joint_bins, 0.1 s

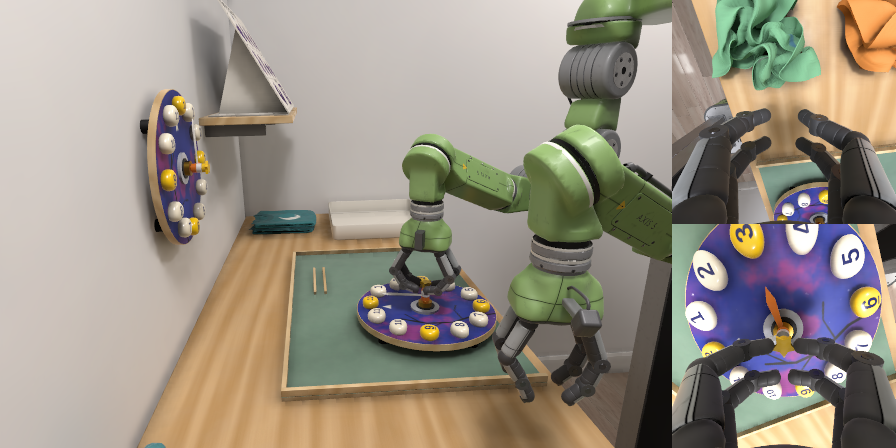R joints -26 0 55 59 118 149 -7, 490 -2 83, 0 0 -100, -88 48 0, 18, tips 19 -17 131, 18 17 131, -18 11 129, -18 -12 129. L joints 22 -26 84 59 111 158 -101, 431 339 123, 0 0 -100, 98 -18 0, 29, tips 19 23 147, 18 -23 146, -18 -23 146, -18 22 146. Torso joints 696. Base. Camera 697 784 463, -5 -96 -29, -100 6 -2

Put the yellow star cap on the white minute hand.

128 128 129 128 128 128 128 5 128 128 128 128 128 128 128 128 128 128 128 128 128 128 128 128 128 128 128 59 128 128 128 128 128 128 128 128 128 128 128 128 128 128 128 128
